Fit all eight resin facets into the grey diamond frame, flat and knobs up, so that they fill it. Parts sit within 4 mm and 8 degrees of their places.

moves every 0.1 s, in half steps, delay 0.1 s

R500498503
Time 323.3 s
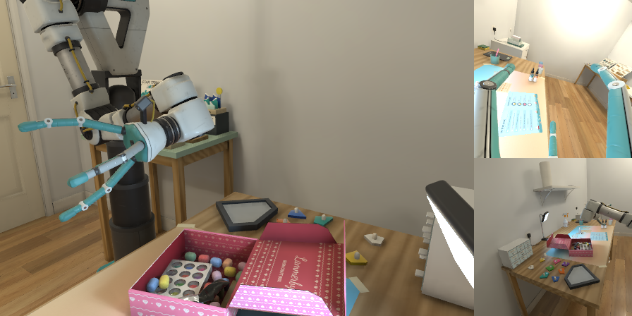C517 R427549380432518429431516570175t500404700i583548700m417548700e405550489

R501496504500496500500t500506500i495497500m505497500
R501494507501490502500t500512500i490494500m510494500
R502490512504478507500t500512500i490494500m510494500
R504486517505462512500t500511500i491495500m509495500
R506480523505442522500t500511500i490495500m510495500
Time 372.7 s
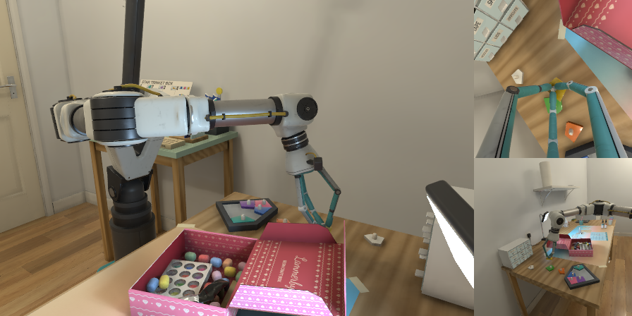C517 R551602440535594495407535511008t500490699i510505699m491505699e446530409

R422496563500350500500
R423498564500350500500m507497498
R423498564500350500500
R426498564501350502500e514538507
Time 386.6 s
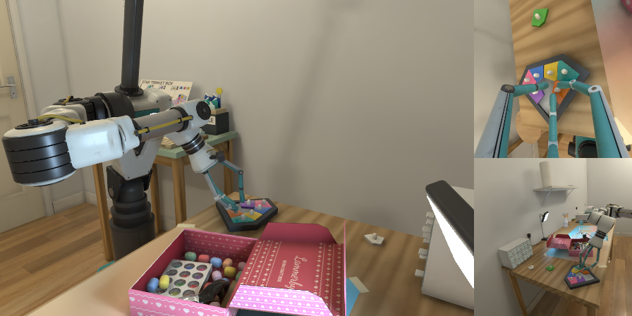C517 R500605477552585512417553481021t500483699i515508699m486508699e417542393

R616494468500600500500
R635496463499616498500e659482594
R646496459499626498500e663486611
R650496458496628498500
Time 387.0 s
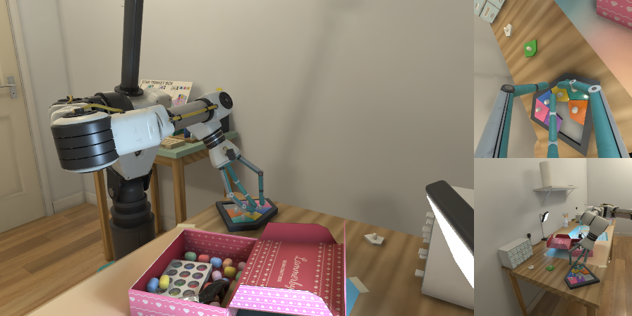C517 R516604471551585488417552521022t500483699i515508699m485508700e437538402

R647502458496624498500
R636506460497616497500
R608508467497592497500
R576510476497566497500
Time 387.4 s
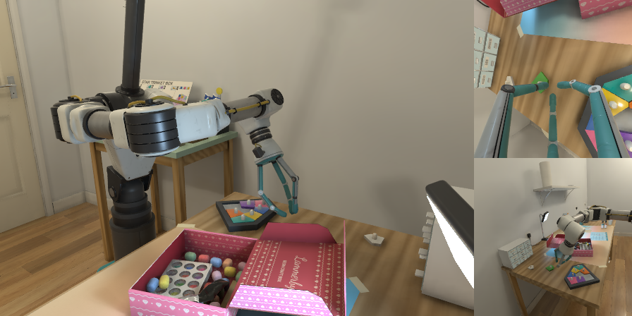C517 R538605461531585458448553567022t500483699i515508699m485508700e461538422

R542508485499540498500
hold
hold
hold
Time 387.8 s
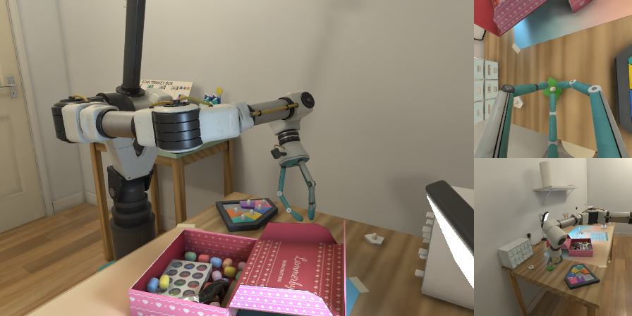C517 R547606457518585450471553579022t500483699i515508699m485508700e469540433

hold
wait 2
R509508498
R516518497
R520528496
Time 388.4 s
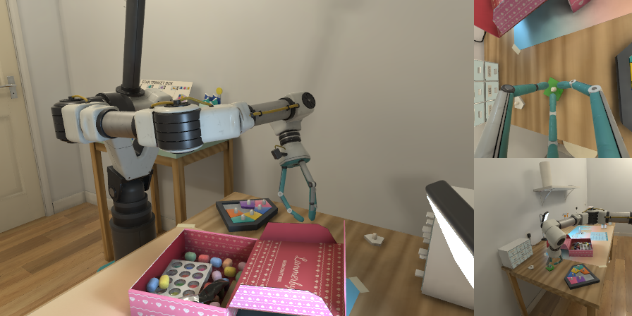C517 R547606457518585450471553580022t500483699i515508699m485508700e469540433

R519532495
R513528497
R509522498t500501501i498499501m503499500
R504514502t500504501i497498501m505497500
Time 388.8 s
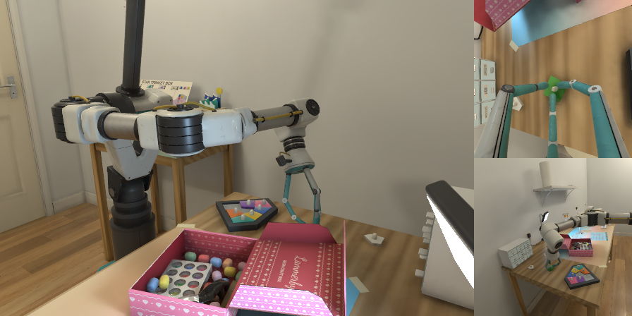C517 R550611456517585450471553580022t500483699i515508699m485508700e470543434

R501508502i496498500
Rt500506500i495498500m505498500
Rt500506500i495499500m505498500
Rt500506499i500502500m501501500
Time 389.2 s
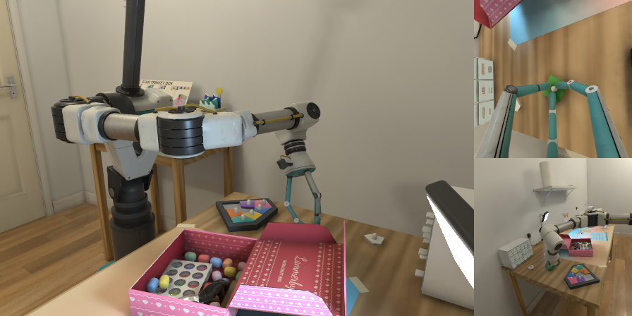C517 R551613456518584450471553580011t500487700i511505699m490504699e470543435

Rt500502499i498501499m502501499
Rt500505497i492498497m508498497
Rt500506497i491497497m509496497
Rt500506498i491497498
Rt500505499i492497498m508497498
R500498503
R500480503
R498456501500498500500
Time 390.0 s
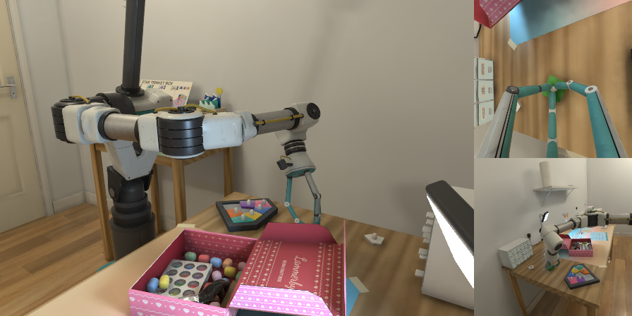C517 R551613456518584450471554580008t500490699i510504699m491504699e470544435

R494436505500492500500
R484428508500480500500
R467448517500460500500
R451468523500438500500
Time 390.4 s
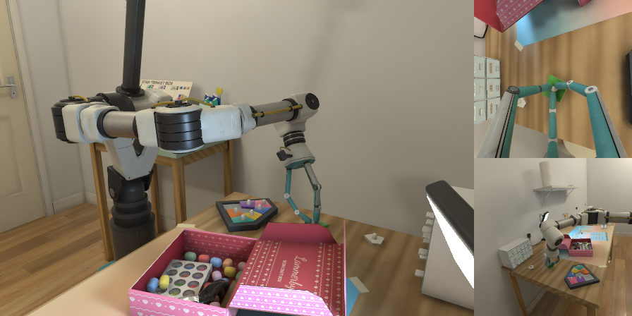C517 R550606456520585450468553578008t500491699i511505699m491504700e469539433

R430486532501412502500
R414494538501390502500
R402496542501372502500
R395498546500362503500e357518375
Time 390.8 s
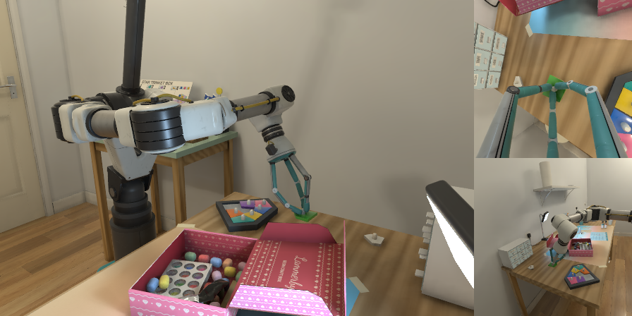C517 R543602461538585463439553559008t500491699i511505699m491504700e458537419

R394498547500356503500e348528387
R398498549500354503500e352540404
R403496549501354502500e368550426
R410496549501356502500
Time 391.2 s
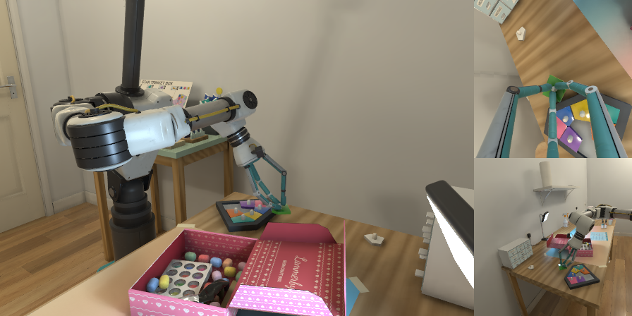C517 R527602470551586499414551500008t500491699i511505699m491504700e436540401

R415496548501358502500
R419496549501360502500
R425496547501366502500
R430496548501372502500
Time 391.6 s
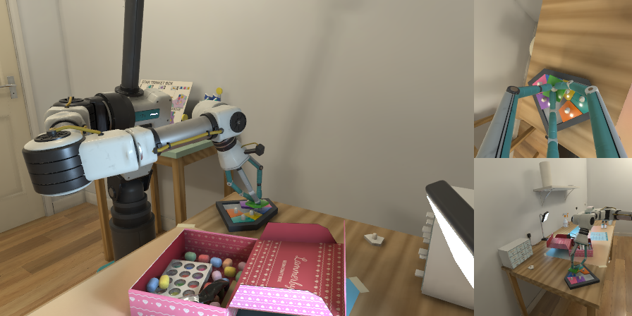C517 R512602480536587534438550439008t500491699i511505699m491504700e422548395

R439496543503390500500
R450496537503410500500
R465504527500438500500
R479516518500462500500
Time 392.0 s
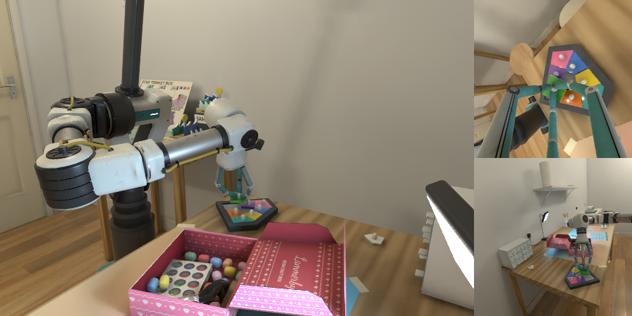C517 R500602488509587549485550415008t500491699i511505699m491504700e426555397

R489524509
R495528504500492500500
R498522501
hold
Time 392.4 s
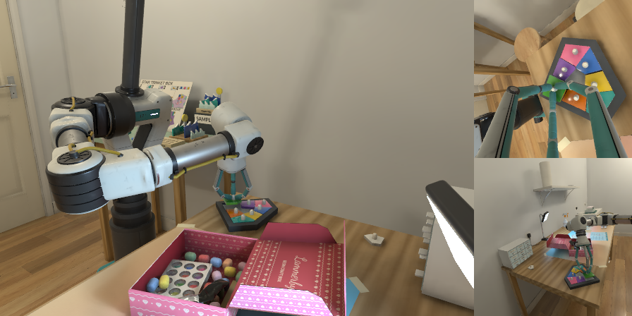C517 R497605490500587550499550413008t500491699i511505699m491504700e429557398

R500504503
hold
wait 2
Rt500504499i491497497m509496497
hold
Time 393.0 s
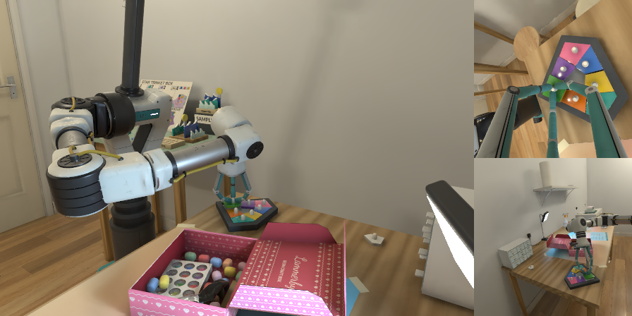C517 R497607490500587550499550413008t500491699i511505699m491504700e429559398

hold
R498494504492500494500
R496490508486500486500
R495490509482502481500e496466495
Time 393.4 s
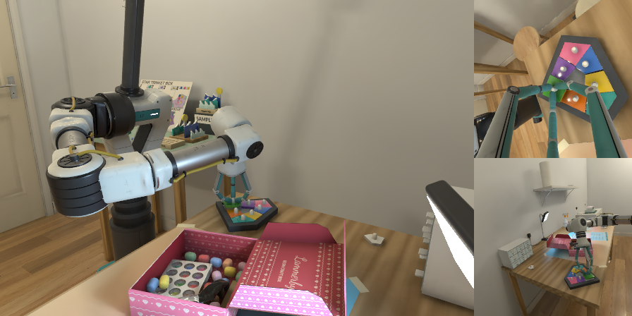C517 R497607490501587549500549413008t500491699i510505699m491504700e429558398

R493492511482502481500
R495498507
R497504505494500492500
R497506505
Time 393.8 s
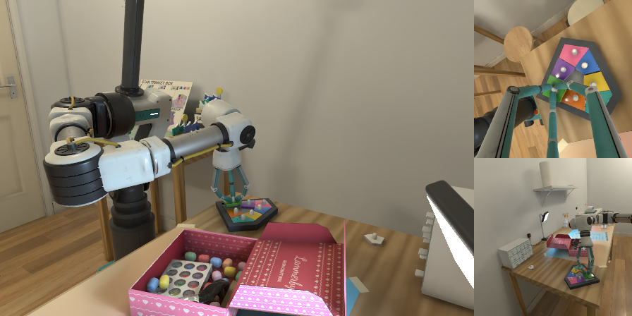C517 R496606490509591541503541409008t500491699i510505699m491504700e429553398

R494506505
R494506505504500505500
R498508501508500509500
R504510499511500517500
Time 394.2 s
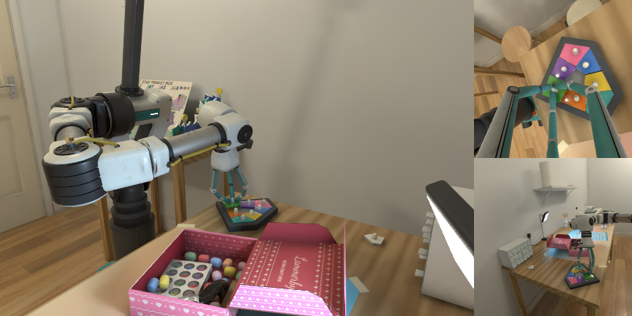C517 R496607491510591541504540409008t500491699i510505699m491504700e428553398

R506510498514500520500
R507510496514500517500
R507508496512500514500
R504504499508500509500
